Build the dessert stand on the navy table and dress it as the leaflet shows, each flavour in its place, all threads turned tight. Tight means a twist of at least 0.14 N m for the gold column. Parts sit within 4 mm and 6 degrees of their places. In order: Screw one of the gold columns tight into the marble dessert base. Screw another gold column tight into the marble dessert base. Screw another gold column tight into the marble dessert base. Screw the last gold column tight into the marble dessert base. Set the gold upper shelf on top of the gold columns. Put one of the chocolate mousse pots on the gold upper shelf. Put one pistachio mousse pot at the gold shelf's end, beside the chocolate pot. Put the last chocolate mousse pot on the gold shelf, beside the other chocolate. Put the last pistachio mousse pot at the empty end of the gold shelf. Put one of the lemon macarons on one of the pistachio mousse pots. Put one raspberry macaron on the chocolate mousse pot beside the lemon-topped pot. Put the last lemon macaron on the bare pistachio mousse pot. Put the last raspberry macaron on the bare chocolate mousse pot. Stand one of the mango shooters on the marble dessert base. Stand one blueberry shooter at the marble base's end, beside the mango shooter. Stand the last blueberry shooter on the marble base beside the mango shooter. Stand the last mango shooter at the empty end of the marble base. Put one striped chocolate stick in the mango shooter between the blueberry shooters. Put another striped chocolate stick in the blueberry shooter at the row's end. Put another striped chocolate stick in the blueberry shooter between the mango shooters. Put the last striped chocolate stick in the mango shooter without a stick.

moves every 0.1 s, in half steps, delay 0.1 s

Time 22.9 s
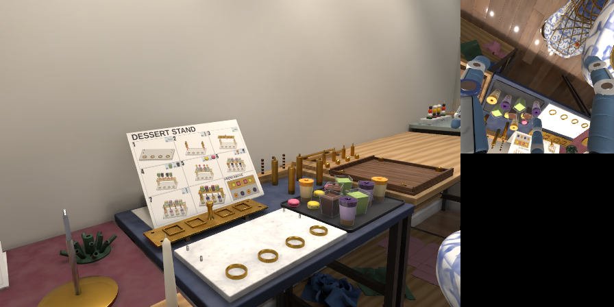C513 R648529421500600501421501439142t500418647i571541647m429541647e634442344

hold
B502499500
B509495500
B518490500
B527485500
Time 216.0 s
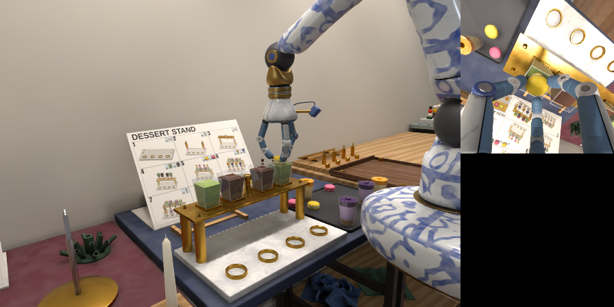C513 R531549455499600501423500436037t500474646i522513646m476513646e586447409

Rt500499500
R500494500m500501500
R503472504
R508450511500504500500t500499500
R521446524500512500500
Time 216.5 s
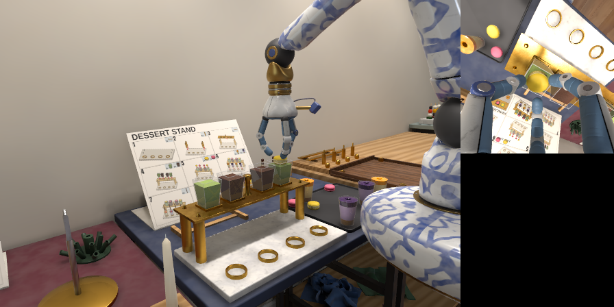C513 R531546455499600501423500437040t500472646i524514646m476514646e588447409

R537456541500520498500
R554476564500534498500
R565494578500548500500m499500500
R572510583500556500500e489504517
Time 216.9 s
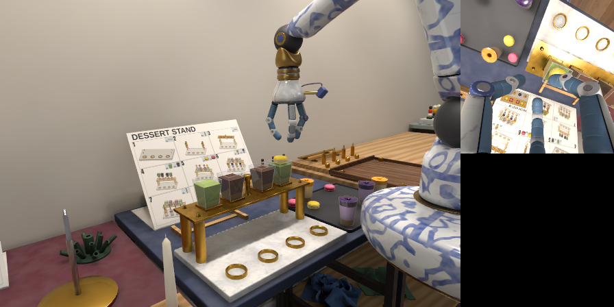C513 R540538465499600501412500452040t500472646i524514646m476514646e593445411

R570518580500560498500
R562524575500560498500
R560526573500560500500
R562530571502560500500
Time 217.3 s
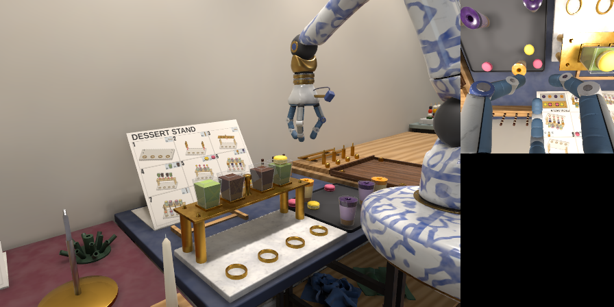C513 R554542482500600500400500493041t500472646i524514646m475514646e590446415

R562532571502562498500
R562538571502560498500
R562544573502560500500e456536552
R564552575502558500500e457542560
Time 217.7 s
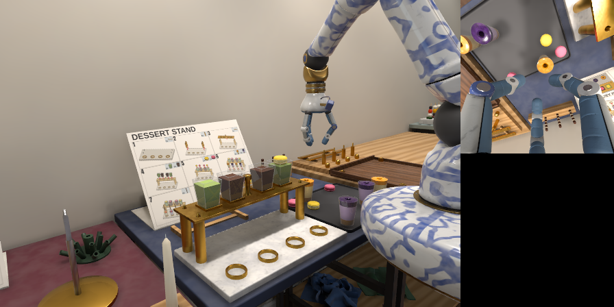C513 R567550497500600500407500537041t500472646i524514646m475514646e582451424

R562562573502552500500e464548571
R559572569502544500500e471552577
R554580562502536500500e479554578
R545592550502528500500e485556575
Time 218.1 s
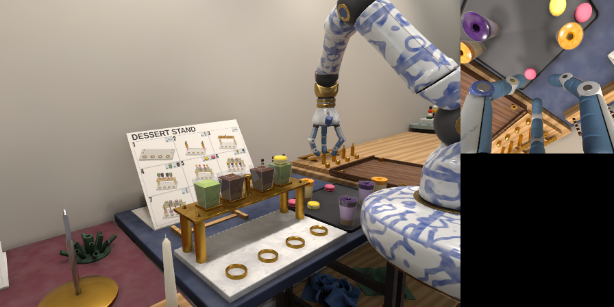C513 R581566513501600499428501569041t500472646i524514646m475514646e573464443

R534600538502518502500e487558568
R521596522502510502500
R508580511
R500546502
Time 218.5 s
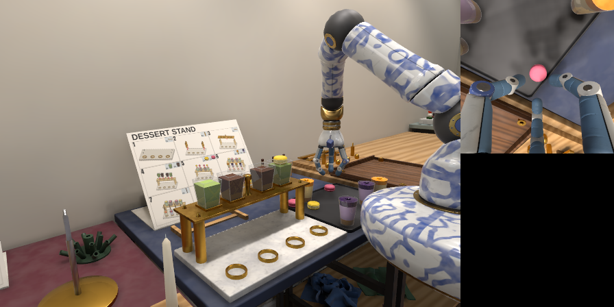C513 R586583519500600499435501576041t500471646i524514646m475514646e571473453

R500518500502500500500
hold
hold
R496514501t500497500i503502500m497502500
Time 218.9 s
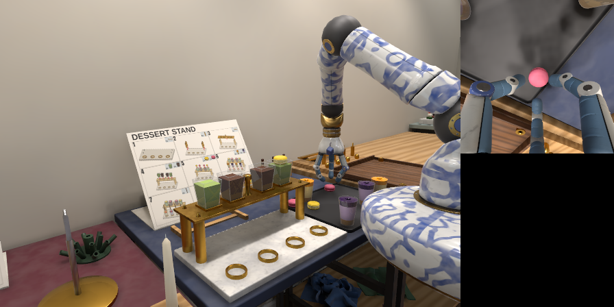C513 R586587519500600500435500576041t500471646i524514646m475514646e571476456

R496530501500498502500
R496536501
R498528500
R500516498
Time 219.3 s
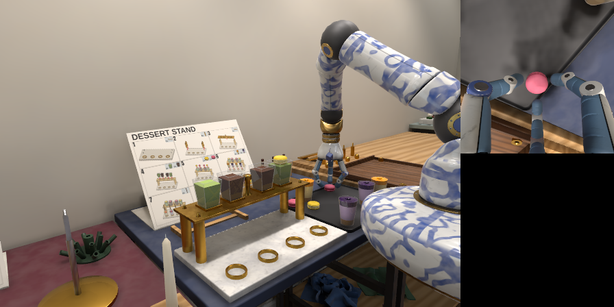C513 R585593519500600500435500576047t500469646i527516646m472516647e571478458

hold
hold
hold
Rt500505500i496498500m505497500
Rt500509500m509495500
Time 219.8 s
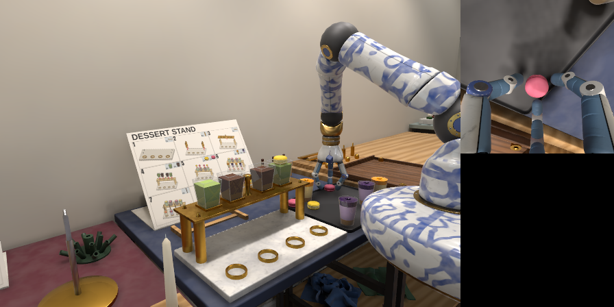C513 R585594519500600500435499576046t500469646i527516646m473516647e571479459

Rt500504500i496498500m504498500
Rt500504500i496497500m504497500
Rt500503500i496497500m501500500
R500500500500498500500i496497500
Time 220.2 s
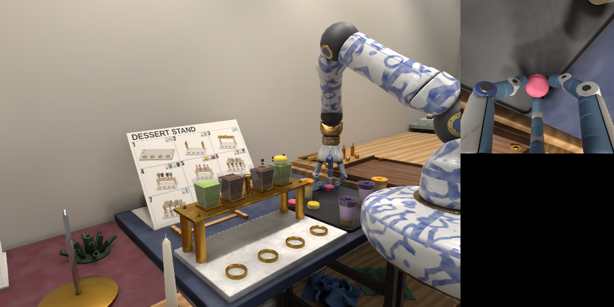C513 R585594519500600500435499576035t500475646i522513646m478513647e571479459

Rt500502499i497499499m504498498
Ri497498498m505497498
hold
hold
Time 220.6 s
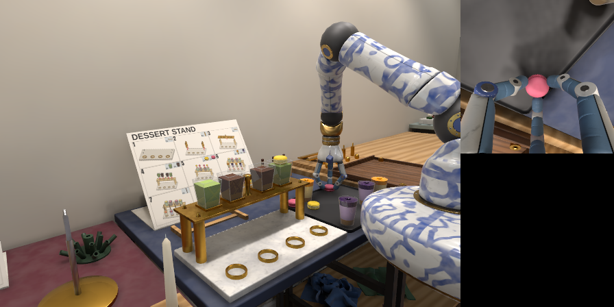C513 R585594519500600500434499575033t500476646i521512646m479513646e571479459

Ri497499499m503498499
hold
R500494500
R500468498
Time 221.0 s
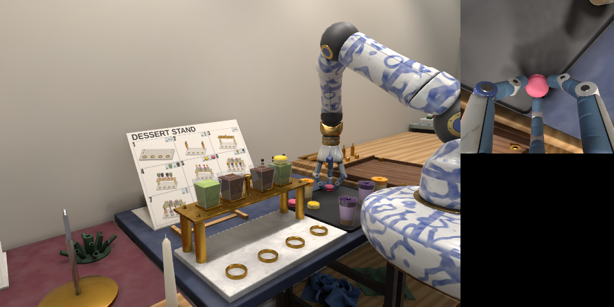C513 R585594519500600500434499575033t500476646i521512646m479512646e571479459

R495440495
R487416484e498456451
R476402474e495450438
R464402463
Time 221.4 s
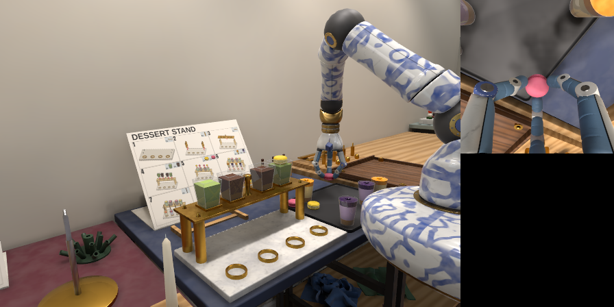C513 R584581517499600501434499575033t500476646i521512646m479512646e571473453

R458408454
R450416445
R445422440
R442428436
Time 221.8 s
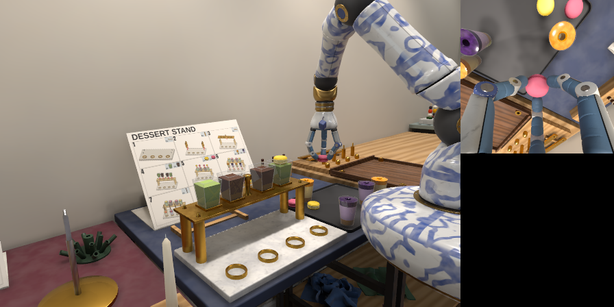C513 R574562507499600501434499575033t500476646i521512646m479512646e572461437

R439432433e511468424
R434436430
R432440428
R434444426i498499499m503497499
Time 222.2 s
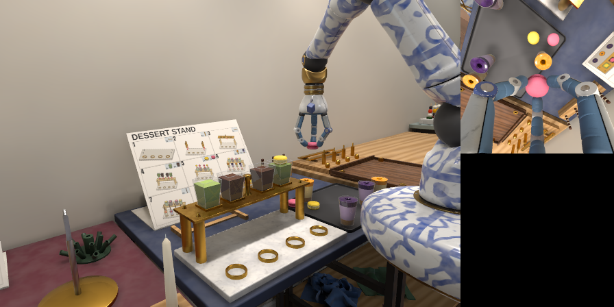C513 R562548493499600501434499575033t500476646i521512646m479512646e576454421

R433446424
R431450424e520486449
R429454425
R427456423
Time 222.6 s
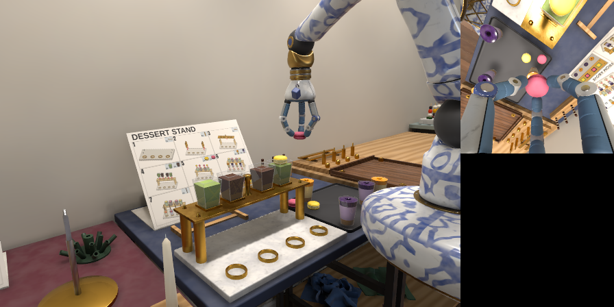C513 R548537477499600501434499575033t500475646i521512646m479512646e582449409

R429460421
R428466419
R429476421
R429492423e479512466
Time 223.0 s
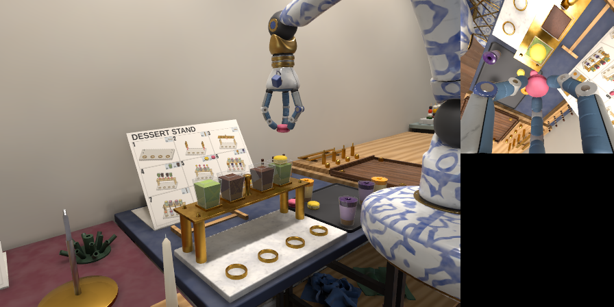C513 R531529459500600501434499575033t500475646i521512646m479512646e585448400

R432510426
R445532440500500498500
R462550457
R479564476
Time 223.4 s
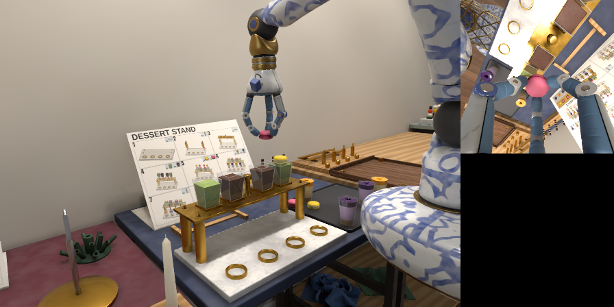C513 R520533447501600501434500575033t500475646i521512646m479512646e580451394

R489564488
R497542496
hold
hold
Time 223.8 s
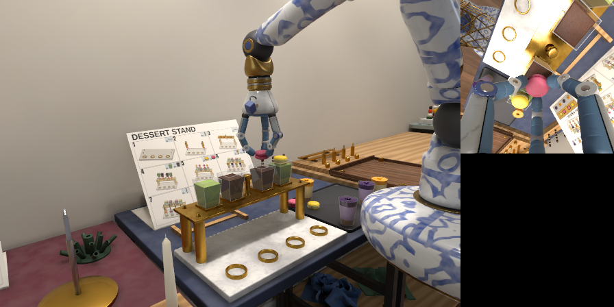C513 R518544444501600501434500575033t500475646i521512646m479512646e574454392

hold
R498514502t500503499i499498500
R496526503
R498528502
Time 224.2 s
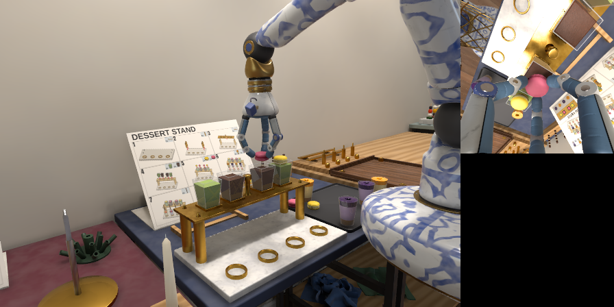C513 R518546444500600501434500575033t500475646i522512646m479512646e574454393

R500522500500500502500
R502512500
hold
hold
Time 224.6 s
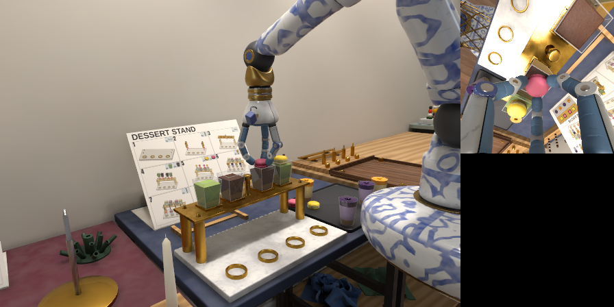C513 R517549444500600501434499575033t500475646i522512646m479512646e572455393

Rt500502499i498499499m502499499
R500500500t500501500i499500500m501499500
Rt500499500i501500500m499500500
R500500500500498500500t500498500i502501500m499501500
Rt500498500i502501500m498501500
Rt500498500m497502500
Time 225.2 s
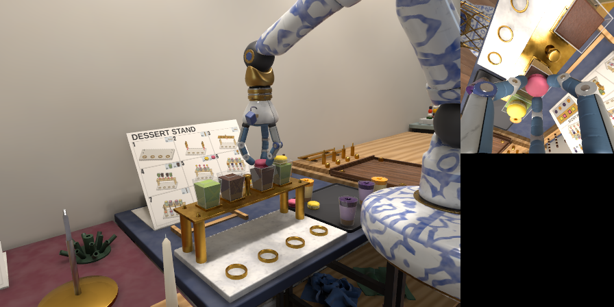C513 R517550444500600501433499575035t500474646i523512646m478512647e572455393

Ri501501500
Rt500499500i501501500
Rt500499500
hold
Ri500501500
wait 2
R505476503e507496496
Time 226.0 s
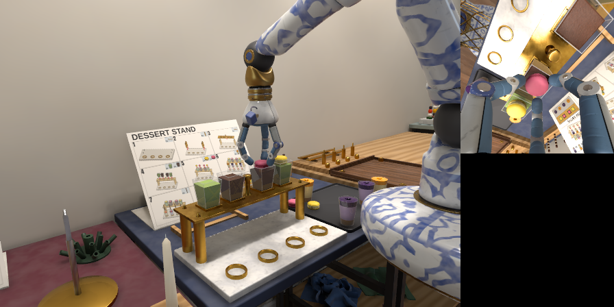C513 R517549444500600501433499575041t500472646i524514647m475514647e572455393

R509454506
R522448518500502500500
R537458533500504500500
R559472549498508500500
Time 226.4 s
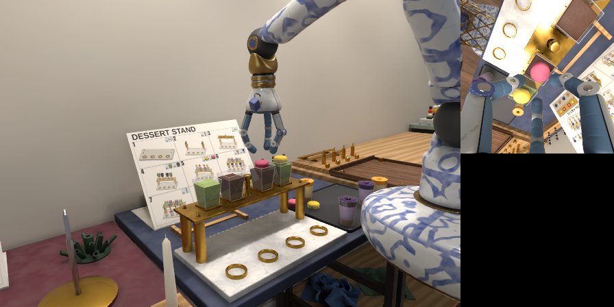C513 R521541447499600501434499575041t500472646i525514647m475514647e576453393

R574484560498510500500
R581498565498512500500e526486527
R583510567498514500500e518490527
R581520567498514500500e510494529
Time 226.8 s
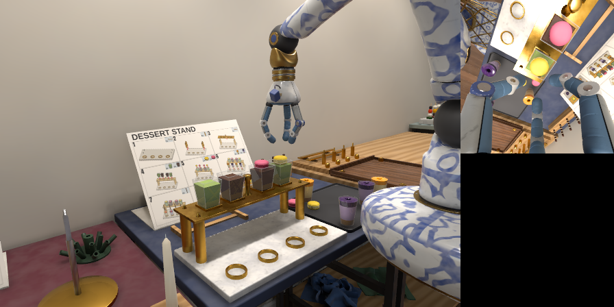C513 R536539460498600499440500580041t500472646i525514647m475514647e583449399

R581530565500514500500e500498531
R573546558500512500500e486506531
R566562554500510500500
R554576544500506500500
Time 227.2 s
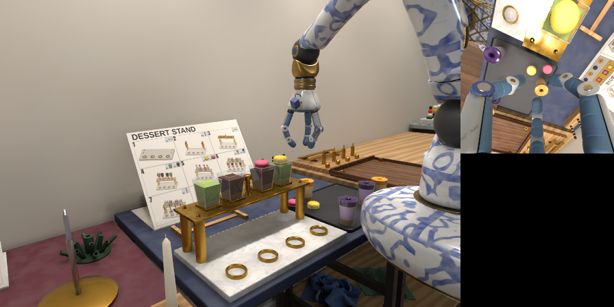C513 R552547473497600498448500585041t500472646i525514647m475514647e584448406

R542588534500504500500
R532598524502504500500
R522598516e448538543
R512588508
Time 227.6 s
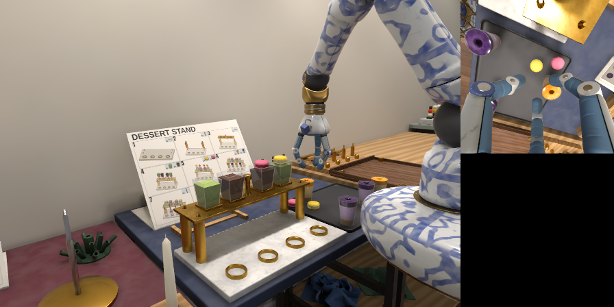C513 R561569480498600498450501587041t500472646i525514647m475514647e572456418

R505572503
R502542502
R500514500
hold
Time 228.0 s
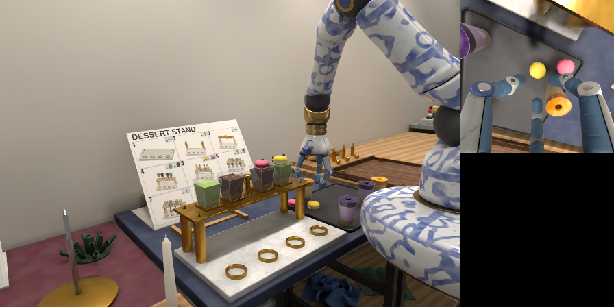C513 R561579480498600498450501587041t500472646i525514647m475514647e567460423

hold
hold
hold
R498524500t500498500i501501500m499501500
R498550500
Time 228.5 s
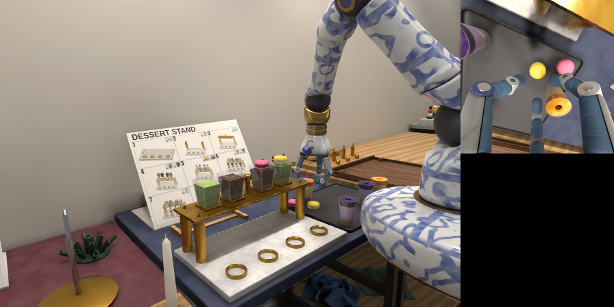C513 R561579480497600498450500587041t500472646i525514647m475514647e567460423

R498564500
R498560500500500502500i501500500
R500548500e483526526
R500532500
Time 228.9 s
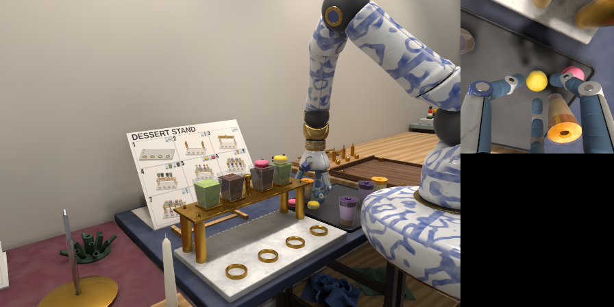C513 R561592480497600498450500587044t500470646i526515647m474515647e563465429

R500516500
hold
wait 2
Rt500504500i496498500m505497500
hold
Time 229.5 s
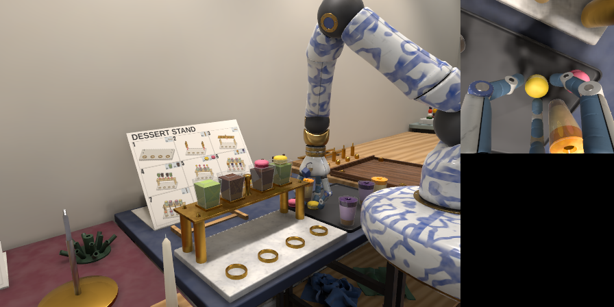C513 R561595480497600498450500587044t500470646i526515647m474515647e561468431

Rt500504500i496498500
Rt500504500i496497500m504498500
Rt500504500
R500500500500498500500t500502499i496498498m504497498
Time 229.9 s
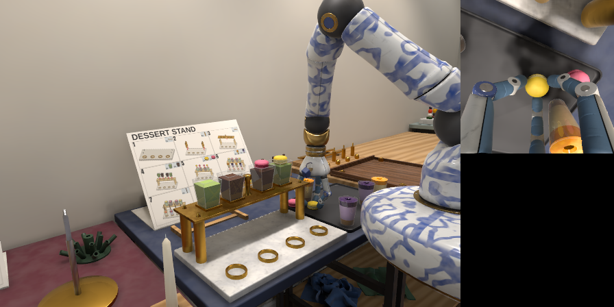C513 R561595480497600498450500587034t500474647i522512647m479512647e561468431

Rt500502499m504497498
hold
hold
R500466498m504499498
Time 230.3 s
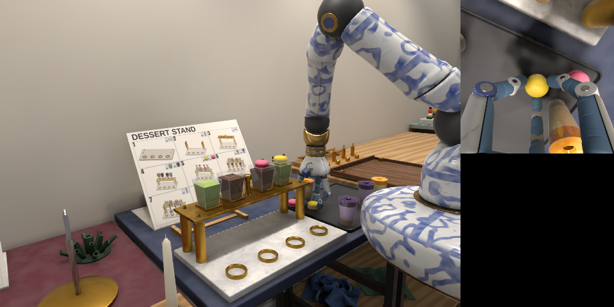C513 R561595480497600498450500586033t500474646i521512646m480511647e561468431

R498432498
R493404493
R488392490e538452437
R478386484e543454432
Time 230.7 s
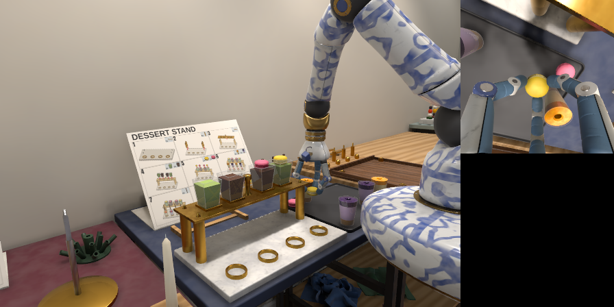C513 R560580480496600499450499586033t500474646i521512646m480512646e566461425

R470388475e548458435
R461396469500498498500e547464441
R453400463e544470448
R442406457500498498500e541478453
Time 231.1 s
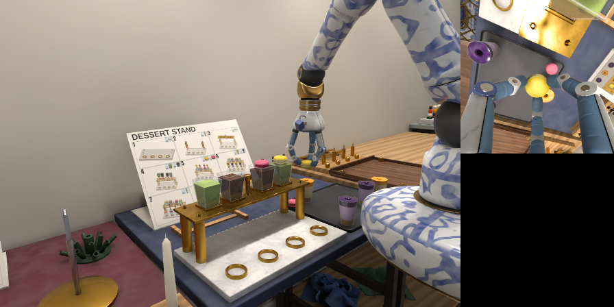C513 R553557474496600499449499586033t500474646i522512646m480512646e576452411

R435414450500498498500m503498499e535484460
R427424444e523492465
R424432438500496498500e510496467
R419442435e497504468
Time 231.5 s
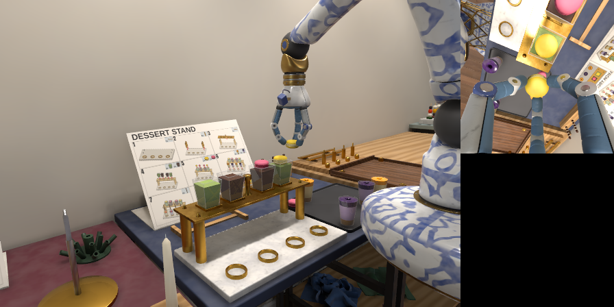C513 R540540463497600499448499585033t500474646i521512646m480512646e584448402

R414450432500496498500e486508470
R412458430500496500500e476514472
R412462430498496500500e470518472
R411468426498496500500e462524473
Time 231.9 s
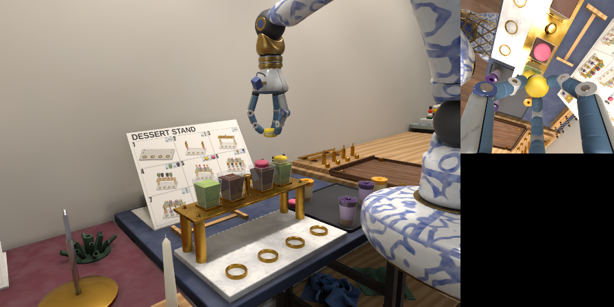C513 R522530449498600500446499584033t500474646i521512646m480512646e582450396

R409474427500494500500e456528474
R407482427e452534475
R407492427500496500500
R410508429
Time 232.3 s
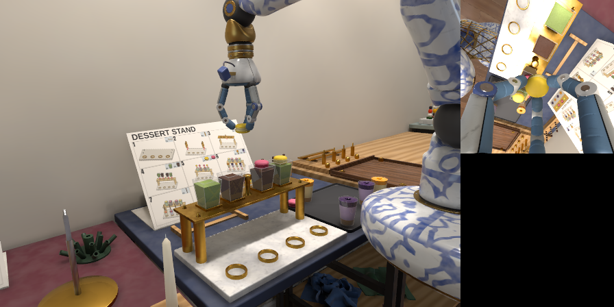C513 R504525434499600500443499582033t500474646i521512646m480512646e573455390

R414524432500498500500
R429546443
R449564460498498500500
R471574477498498502500e472532483
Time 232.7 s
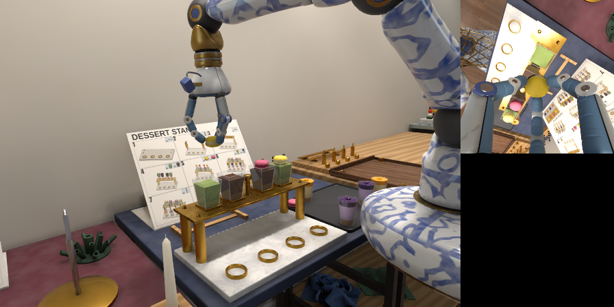C513 R487532421500600501442500581033t500474646i521512646m480512646e562465386

R485572489
R495546495
hold
hold
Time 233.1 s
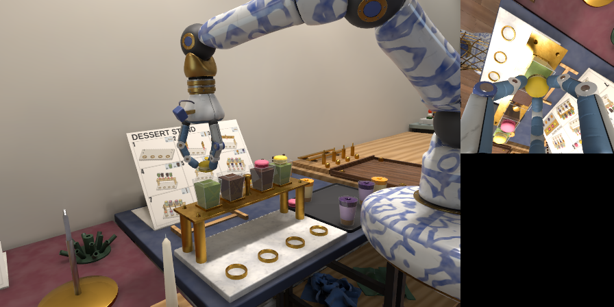C513 R484544419500600500441500581033t500474646i521512646m480512646e557470384

hold
R498514500
R498528500
R500530500
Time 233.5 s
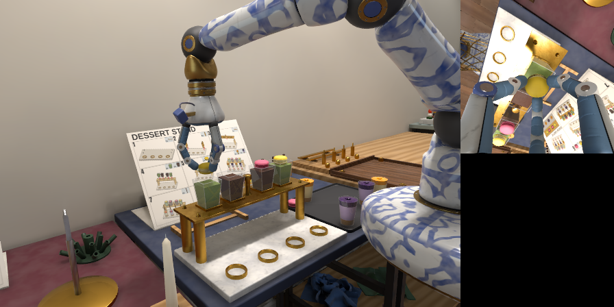C513 R484545419499600500441500581033t500474646i521512646m480512646e557471384

R500522500
R500512500
hold
hold
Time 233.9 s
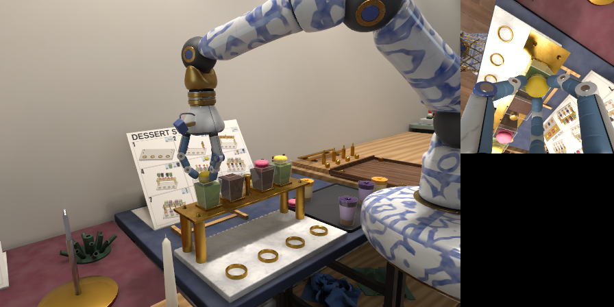C513 R484550419499600500441500581033t500474646i521512646m480512646e556472383

hold
Ri499499500m501499500
Rt500501500i499500500m501500500
Rt500499500i501501500m499500500
R502500500500498500500t500498500i502501500m499501500
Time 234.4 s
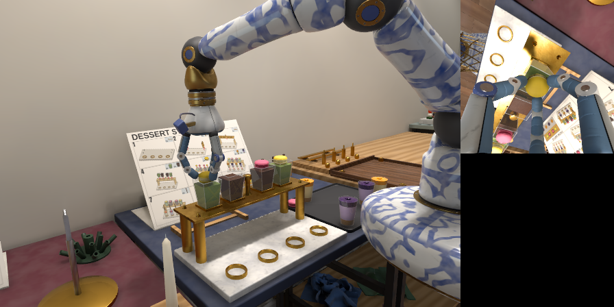C513 R484549419499600500441500581034t500474647i522513646m479512647e556472383

Rt500497500m498501500
Rt500498500m497502500
hold
Ri501501500
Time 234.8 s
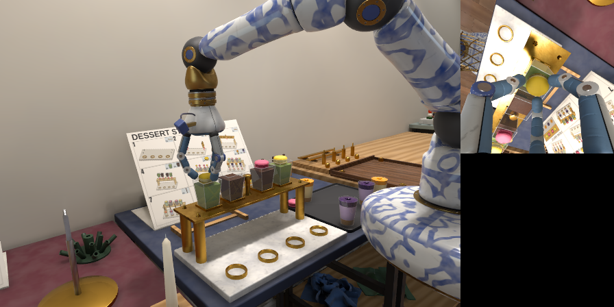C513 R484550418499600500441500580039t500472647i524513646m477513647e556472383

R500494502
R503472504500502500500
R508448511500504500500
R523438524500512500500
